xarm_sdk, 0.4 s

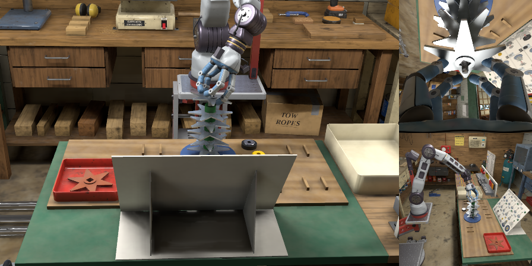R 817 -57 239, 30 -50 -81, 86 51 1, 59, tips 19 -38 146, 18 37 146, -18 14 142, -18 -14 142. Base. Camera 2215 -193 844, -88 7 -47, 6 100 3
arm.set_servo_cartesian([816.5, -57.1, 239.0, 179.5, 35.4, 120.5])
arm.set_gripper_position(400)
arm.move_thumb(19.1, -38.1, 146.4)
arm.move_index(18.4, 37.3, 146.4)
arm.move_middle(-18.4, 14.3, 142.1)
arm.move_ring(-18.4, -13.7, 142.1)
base.move(0.0, 0.0, 0.0)

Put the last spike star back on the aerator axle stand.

arm.set_servo_cartesian([816.6, -57.5, 221.8, 179.5, 35.4, 120.5])
arm.set_gripper_position(300)
arm.move_thumb(18.9, -22.0, 143.3)
arm.move_index(18.4, 12.6, 141.4)
arm.move_middle(-18.4, 14.1, 141.4)
arm.move_ring(-18.4, -13.4, 141.6)
